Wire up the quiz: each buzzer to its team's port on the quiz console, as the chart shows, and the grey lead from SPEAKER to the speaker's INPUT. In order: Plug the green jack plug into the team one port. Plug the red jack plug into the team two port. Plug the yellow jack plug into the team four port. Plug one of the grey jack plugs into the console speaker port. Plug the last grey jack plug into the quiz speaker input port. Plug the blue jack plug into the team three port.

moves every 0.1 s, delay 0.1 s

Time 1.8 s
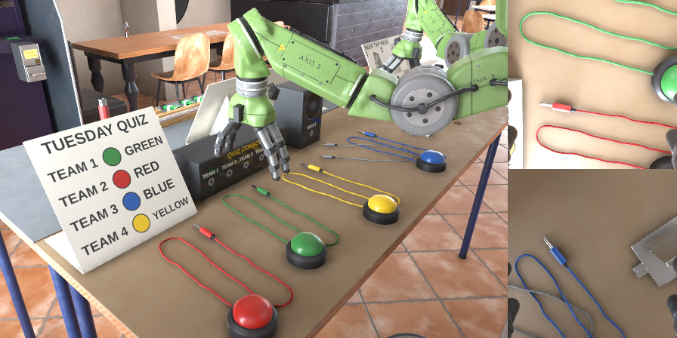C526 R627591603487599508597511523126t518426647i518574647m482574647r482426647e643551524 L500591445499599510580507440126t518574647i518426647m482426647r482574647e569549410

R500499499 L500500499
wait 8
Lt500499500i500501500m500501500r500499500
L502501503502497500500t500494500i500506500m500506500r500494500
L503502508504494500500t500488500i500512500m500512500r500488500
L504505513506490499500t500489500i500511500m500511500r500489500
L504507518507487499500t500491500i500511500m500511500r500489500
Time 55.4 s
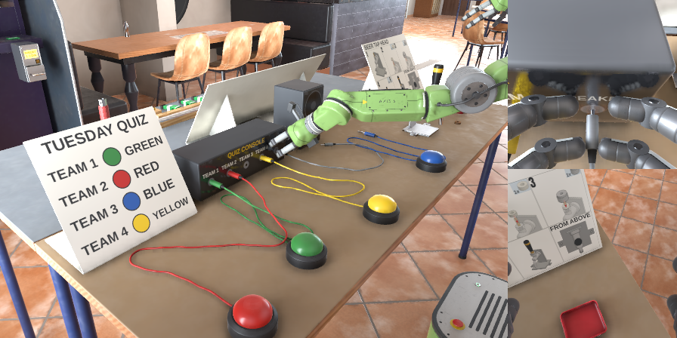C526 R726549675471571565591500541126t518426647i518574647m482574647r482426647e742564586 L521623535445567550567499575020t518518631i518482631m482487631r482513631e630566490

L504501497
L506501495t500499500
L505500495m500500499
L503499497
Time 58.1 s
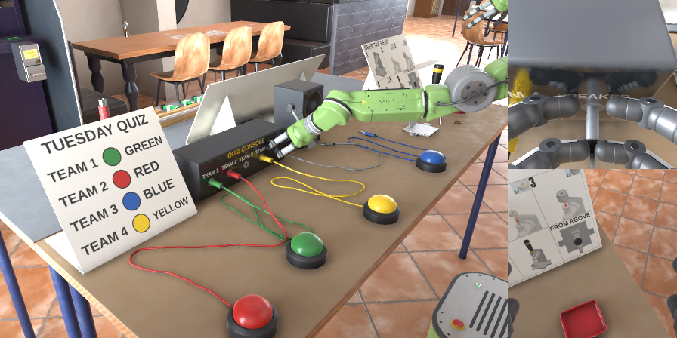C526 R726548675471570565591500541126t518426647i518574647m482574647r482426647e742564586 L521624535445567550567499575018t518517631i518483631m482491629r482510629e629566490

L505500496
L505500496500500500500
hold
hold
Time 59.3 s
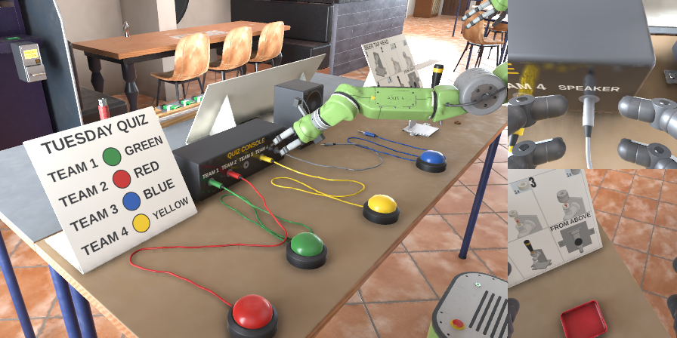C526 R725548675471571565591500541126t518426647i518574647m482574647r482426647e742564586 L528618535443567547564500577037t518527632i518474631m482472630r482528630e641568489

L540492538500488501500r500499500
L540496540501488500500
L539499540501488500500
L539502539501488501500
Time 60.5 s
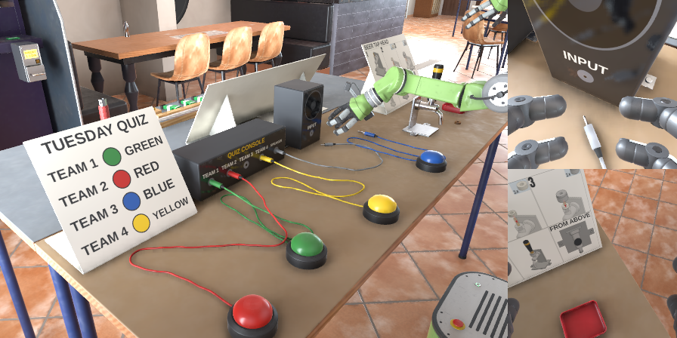C526 R726549676471571565591500541126t518426647i518574647m482574647r482426647e742564586 L566620572427565520527500596037t518526631i518473631m482474631r482527631e661570500

hold
L500500499t500498500i500503500m500503500r500497500
L499505500500498500500t500495500i500505500m500505500r500495500
L498510501500495500500i500505500m500505500r500495500
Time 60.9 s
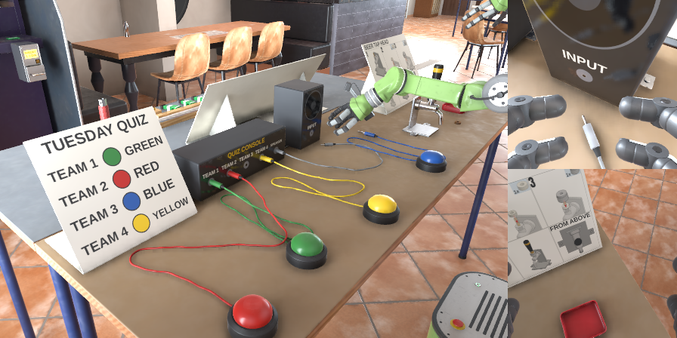C526 R726549675471571565591500541126t518426647i518574647m482574647r482426647e742564586 L566620572427565521527500596036t518526631i518474631m482474631r482526631e661570500

L498515502500492500500i500505500m500505500r500495500
L497518502500491500500t500498500i500505500m500505500r500495500
L497519501500492500500t500498500
L498519501500494500500t500497500
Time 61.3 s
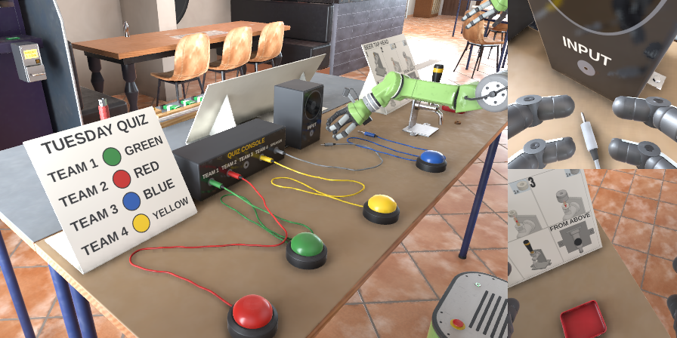C526 R726549676471571565591500541126t518426647i518574647m482574647r482426647e742564586 L565626573425565513517500598025t518521631i518480631m482480631r482520631e658571504

L500516500t500500499i500503499m500503499r500497499
L501512499t500497498i500507497m500507497r500493497
L501507498t500500499i500501500m500501500r500499500
Lt500499501i500498501m500498501r500502501
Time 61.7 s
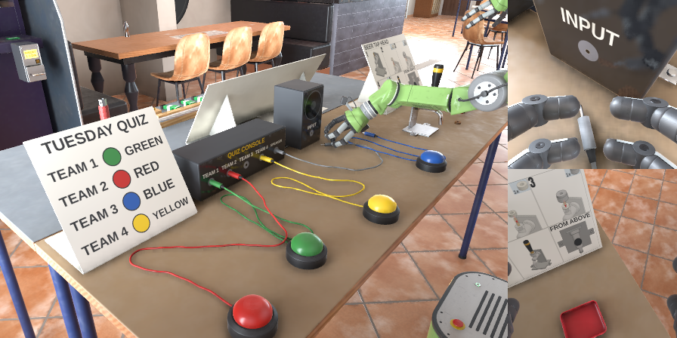C526 R726549676471571565591500541126t518426647i518574647m482574647r482426647e742564586 L565633573425565509512500599017t518519630i518486629m482486629r482514629e656572508

hold
hold
Lm500507502r500493502
L500499499m500510498r500491498
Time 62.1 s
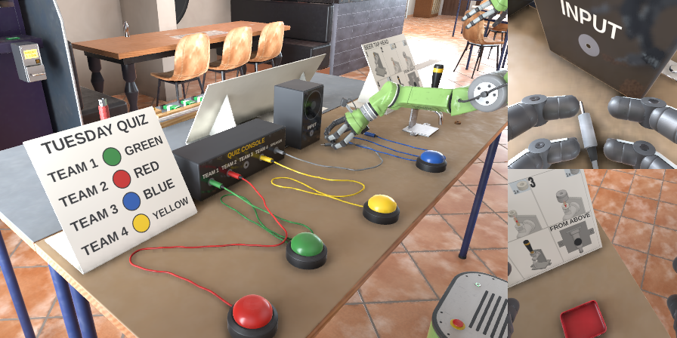C526 R726549676471571565591500541126t518426647i518574647m482574647r482426647e742564586 L565633573425565509512500599020t518518631i518483631m482483631r482517631e656572508

Lm500510497r500490497
Lm500511495r500489496
Lm500512493r500489495
Lm500512492r500489494
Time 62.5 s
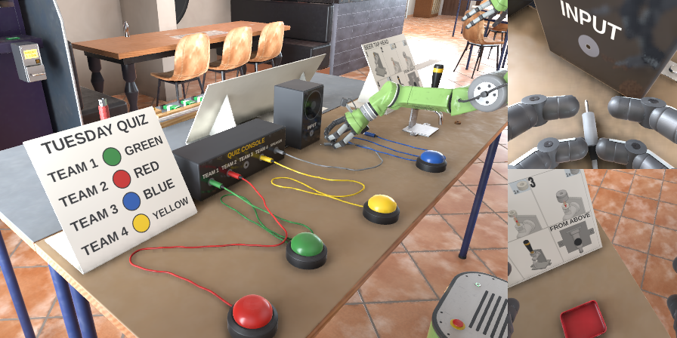C526 R726549675471571565591500541126t518426647i518574647m482574647r482426647e742564586 L565633573425565509512500599020t518518631i518483631m482489631r482511631e656572508

Lr500489493
Lm500511493
hold
hold
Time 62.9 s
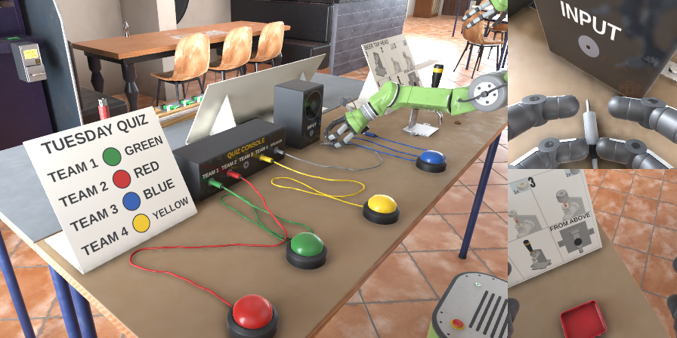C526 R726549675471571565591500541126t518426647i518574647m482574647r482426647e742564586 L565633573425565509512500599019t518518631i518483631m482490630r482511632e656572508

L500490498
L500479498501503500500
L499474497501509500500
L499476495500515500500
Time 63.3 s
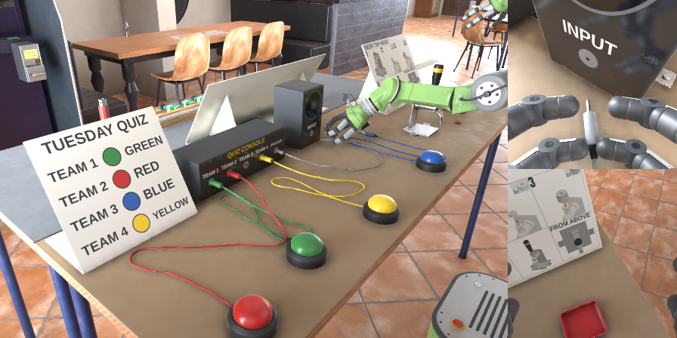C526 R726549676471571565591500541126t518426647i518574647m482574647r482426647e742564586 L565628573425565512515499599020t518518631i518483631m482490630r482511632e657572506

L498476494500518500500
L498477494500520501500
L497480492500520501500
L496485490500520500500
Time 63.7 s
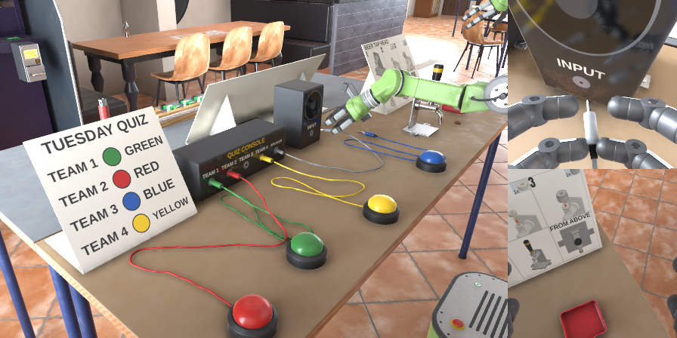C526 R726549675471571565591500541126t518426647i518574647m482574647r482426647e742564586 L564619572431565531541500591020t518518631i518483631m482490630r482511632e660570498

L495492487500520500500
L494501484500520500500
L495508485500519500500
L496512488501518500500
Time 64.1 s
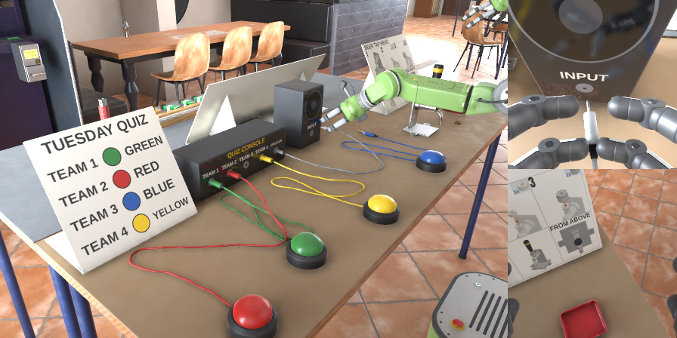C526 R726549675471571565591500541126t518426647i518574647m482574647r482426647e742564586 L562617566444566550567500575020t518518631i518483631m482490630r482511632e661570491

L496514493501514500500
L495513497500509500500
L497509500
hold
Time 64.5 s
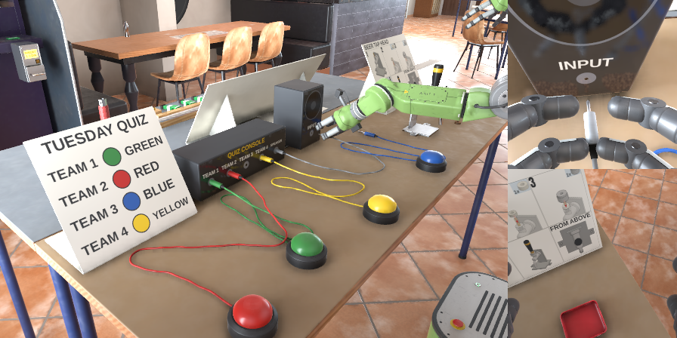C526 R726549675471571565591500541126t518426647i518574647m482574647r482426647e742564586 L560622565451565558576500565020t518518631i518483631m482490630r482511632e658571491

hold
hold
hold
L496500504501499502500
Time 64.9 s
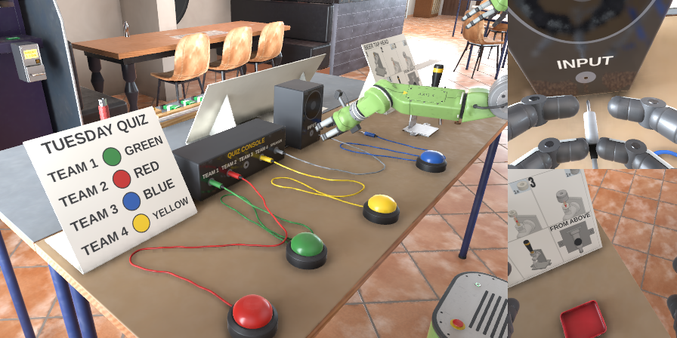C526 R726549675471571565591500541126t518426647i518574647m482574647r482426647e742564586 L560623565451565558576500564020t518518631i518483631m482490630r482511632e658571491

L491501509502498503500
L490500509
L492499506
L495499504
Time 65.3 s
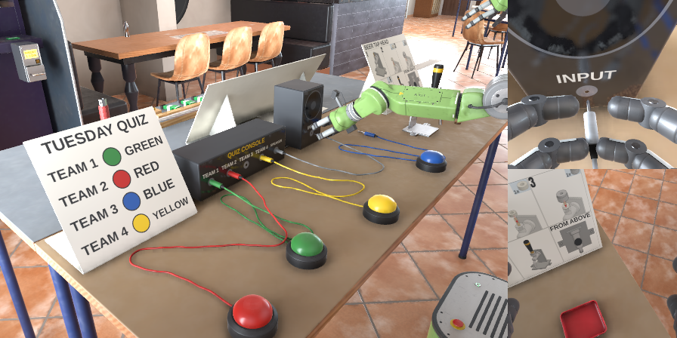C526 R726549675471571565591500541126t518426647i518574647m482574647r482426647e742564586 L557623569449563558575501566020t518518631i518483631m482490630r482511632e655571493

L496500503501500500500
L494498505
L493499506
L495498504
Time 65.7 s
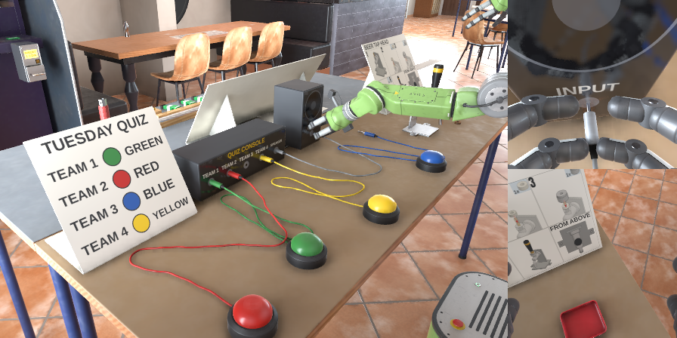C526 R726549675471570565591500541126t518426647i518574647m482574647r482426647e742564586 L555623571449563559575500566020t518518631i518483631m482490630r482512631e652571495

hold
L498499501
hold
hold
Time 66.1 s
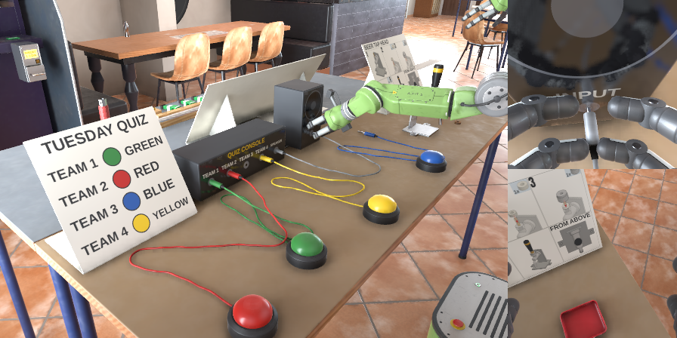C526 R726549675471571565591500541126t518426647i518574647m482574647r482426647e742564586 L554623571449563558575500566020t518518631i518483631m482490630r482512631e651571496

Lm500509495r500489494
Lm500504498r500495498
Lm500500501r500500501
Lt500501500i500499500m500499500r500501500
L499499500t500502500i500498500m500498500r500502500
Lt500501500i500499500
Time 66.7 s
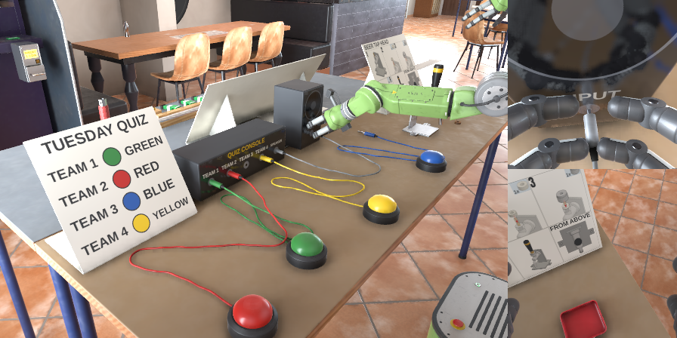C526 R726549675471571565591500541126t518426647i518574647m482574647r482426647e742564586 L554623572449563559575500566020t518518631i518482631m482490630r482512632e651571496

hold
L501499498t500499500i500501500
L502499497i500502500m500497500r500503500
L504501496t500498500m500495500r500504499
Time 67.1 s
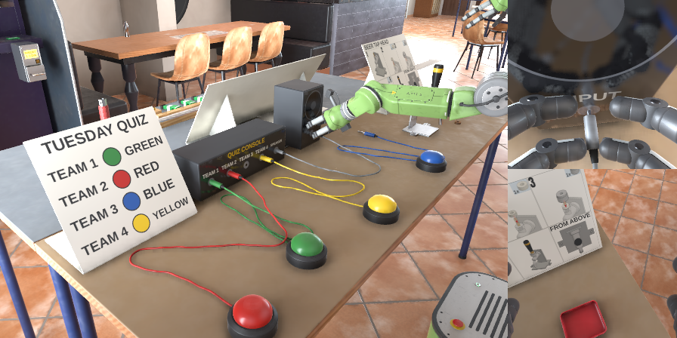C526 R726549675471571565591500541126t518426647i518574647m482574647r482426647e742564586 L554623571449563559575500566021t518519631i518482630m482488630r482514631e652571495

L506502495i500501500
L506502495m500497501r500501500
hold
hold
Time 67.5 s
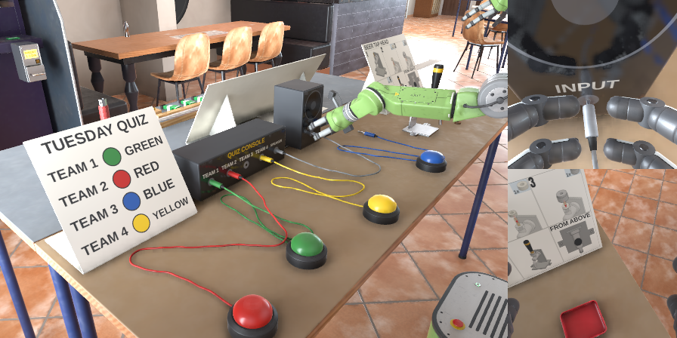C526 R726549675471571565591500541126t518426647i518574647m482574647r482426647e742564586 L556624570449563559575500566018t518517631i518483630m482484630r482517631e653571494

L500499499
Lm500504501r500496501
Lm500507502r500493502
Lm500510497r500490497
Lm500511495r500489495
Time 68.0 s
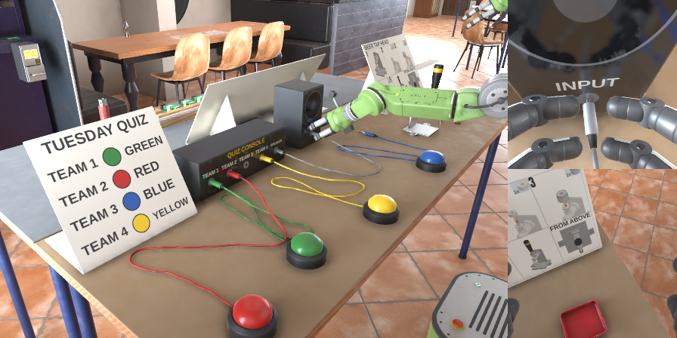C526 R726549675471571565591500541126t518426647i518574647m482574647r482426647e742564586 L556624570449563559575500566018t518517631i518483630m482488632r482512632e653571494

Lm500511494r500489494
Lm500511494r500489493
Lm500511493r500488492
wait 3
L498499501
L495499504
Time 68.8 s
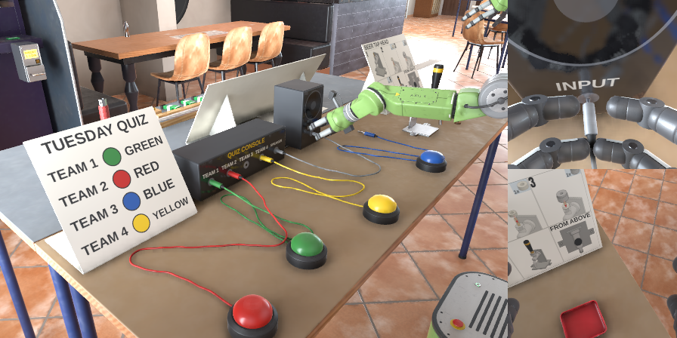C526 R726549675471571565591500541126t518426647i518574647m482574647r482426647e742564586 L556624570449563559575500566018t518517631i518483630m482491630r482509631e653571494

L493499506
L492498507
L490498508
L489497509
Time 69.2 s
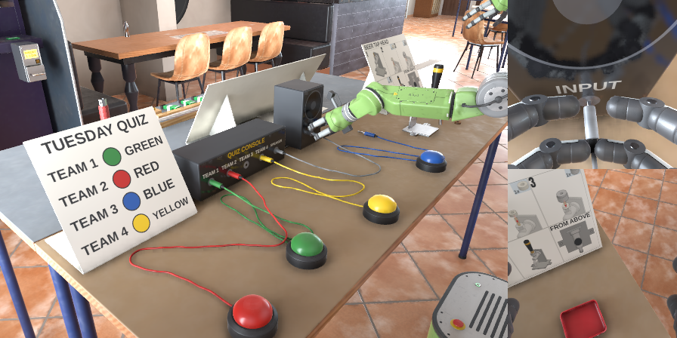C526 R726548675471570565591500541126t518426647i518574647m482574647r482426647e742564586 L555625571449564558575500566018t518517631i518483630m482491628r482510629e651571496

L489496509
L491496508
L495496504
L499497500
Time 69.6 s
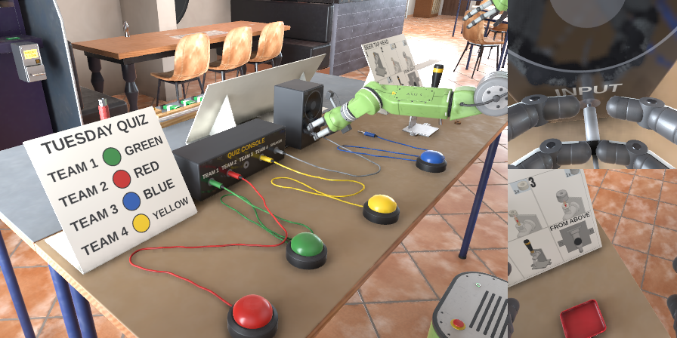C526 R726548675471570565591500541126t518426647i518574647m482574647r482426647e742564586 L554625571449564558575500566018t518517631i518483630m482492627r482511628e651571496

L501498498
L503498497
hold
Lm500511494
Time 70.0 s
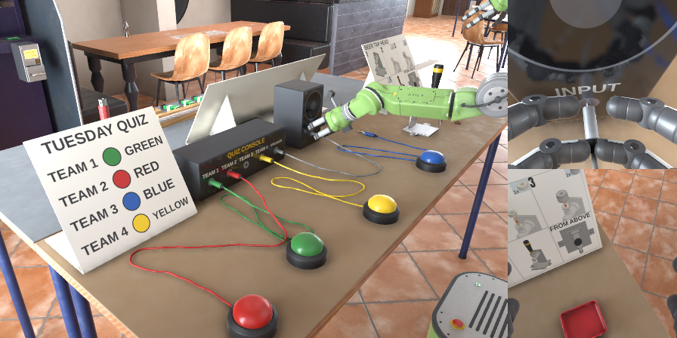C526 R726549676471571565591500541126t518426647i518574647m482574647r482426647e742564586 L555624571449563558575500566018t518517631i518483630m482491629r482510630e652571495

hold
hold
Lt500499500m500494501r500505500
Lm500490501r500510500
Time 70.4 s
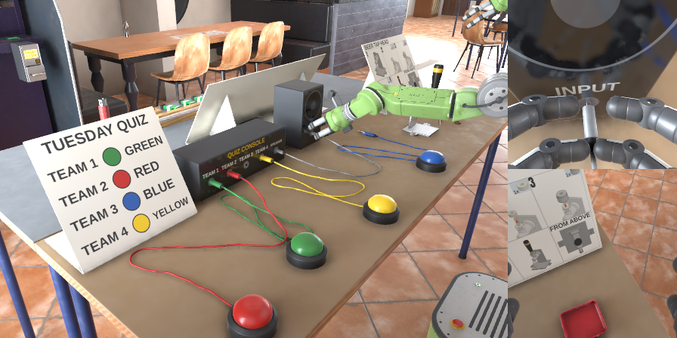C526 R726549675471571565591500541126t518426647i518574647m482574647r482426647e742564586 L555624571449563559575500566018t518517631i518483630m482491629r482509630e653571495

Lm500488501r500512500
Lm500494501r500507501
Lm500500501r500501500
Lr500498500
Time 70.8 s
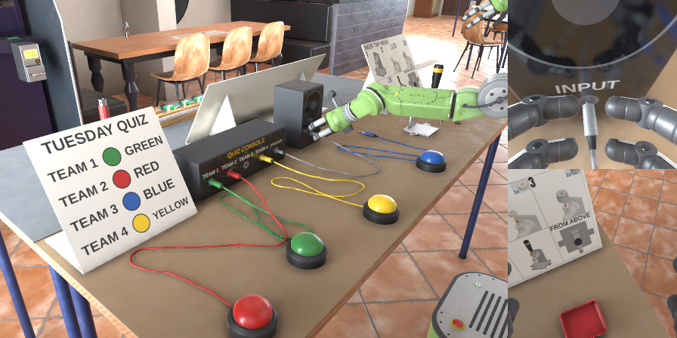C526 R726549675471571565591500541126t518426647i518574647m482574647r482426647e742564586 L555624570449563559575500566017t518516631i518483630m482481630r482519630e653571495

Lt500501500m500502500r500498500
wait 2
Lm500507502r500493502
Lm500510498r500491498
Lm500510497r500490497
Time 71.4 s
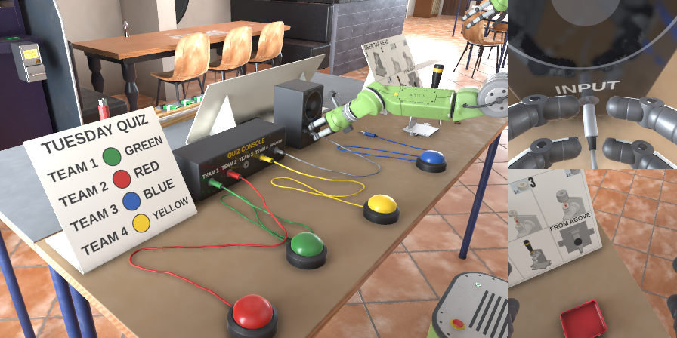C526 R726549675471571565591500541126t518426647i518574647m482574647r482426647e742564586 L555624570449563559575500566018t518517631i518483630m482488632r482512631e653571495

Lm500511495r500489496
Lm500510495r500490496
Lm500511494r500490495
hold
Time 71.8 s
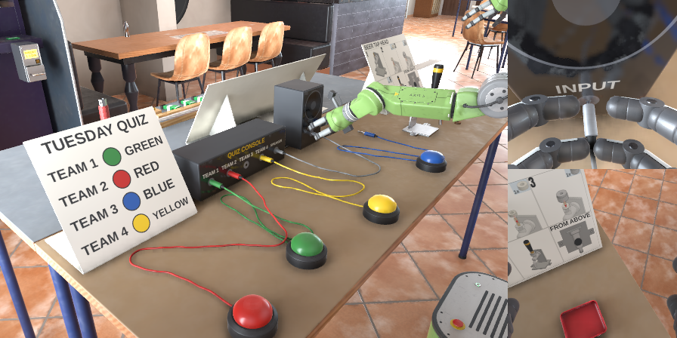C526 R726549675471571565591500541126t518426647i518574647m482574647r482426647e742564586 L555624570449563559575500566018t518517631i518483630m482491631r482509630e653571495

L501500499
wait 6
L499500501
L496500503
L493499505
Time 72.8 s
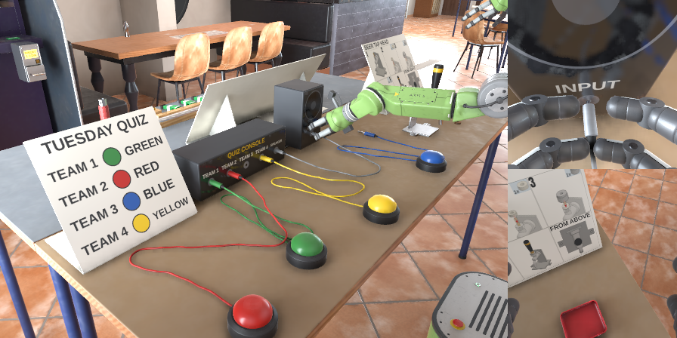C526 R726549675471571565591500541126t518426647i518574647m482574647r482426647e742564586 L555624570449563559575500566018t518517631i518483630m482491630r482509630e653571495

L491498507
L490498509
L489497510
L489497510
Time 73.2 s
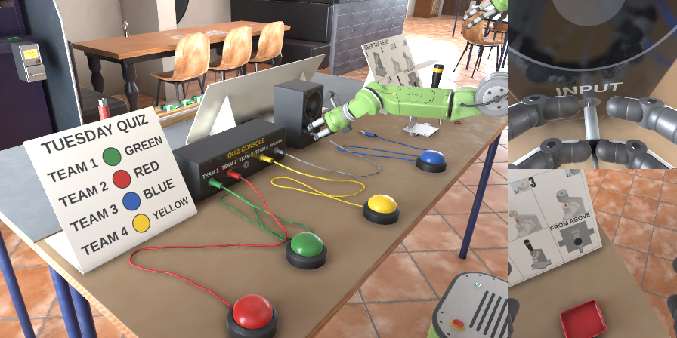C526 R726548675471570565591500541126t518426647i518574647m482574647r482426647e742564586 L554625571449564558575500566018t518517631i518483630m482492628r482511629e651571496

L490496508
L495497504
L500497500
L505500496
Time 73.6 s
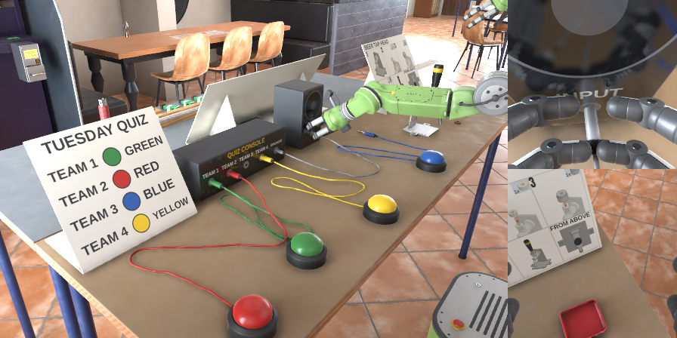C526 R726548675471570565591500541126t518426647i518574647m482574647r482426647e742564586 L554624571449563558575500566018t518517631i518483630m482492628r482511630e651571496

L506500495
Lm500511494
L504500496
L503500497
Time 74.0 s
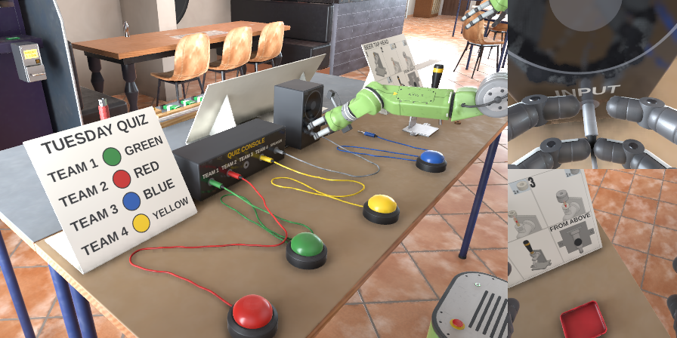C526 R726549676471571565591500541126t518426647i518574647m482574647r482426647e742564586 L555624571449563559575500566018t518517631i518483630m482491630r482509631e652571495

hold
Lt500499500i500501500m500492501r500507500
L502500498t500505500i500495500m500482501r500515499
L503499498t500510501i500490500m500474501r500523499
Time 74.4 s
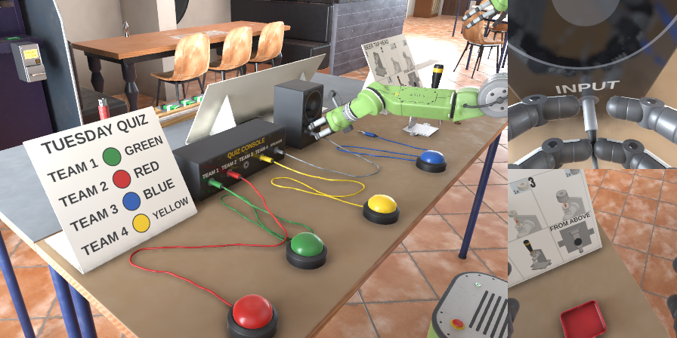C526 R726549675471571565591500541126t518426647i518574647m482574647r482426647e742564586 L555624570449563559575500566018t518517631i518483630m482493629r482509630e653571495

L503490497m500485500r500515500
L507484497m500495500r500506500
L519481504499499499500t500501500r500499501
L532484512498498498500t500500499m500502500
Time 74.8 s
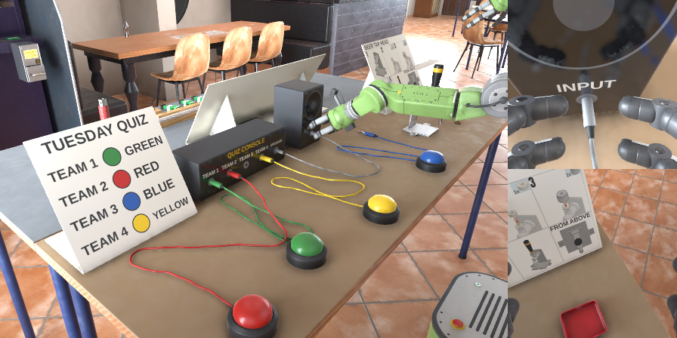C526 R726549675471571565591500541126t518426647i518574647m482574647r482426647e742564586 L557621569449563559575500566037t518527632i518474630m482472630r482528630e655571493

L542488520498497498500
L546493523497497497500
L547496526497497497500
L546498525497497497500
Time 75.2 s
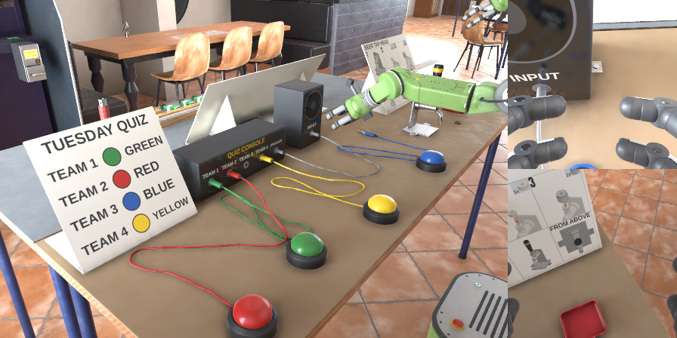C526 R726549675471571565591500541126t518426647i518574647m482574647r482426647e742564586 L573616576449566554573500569037t518527631i518473631m482473630r482527631e663569492

L547502525498497497500
L546504524498497497500
L545507523498497497500
L540508521498498497500
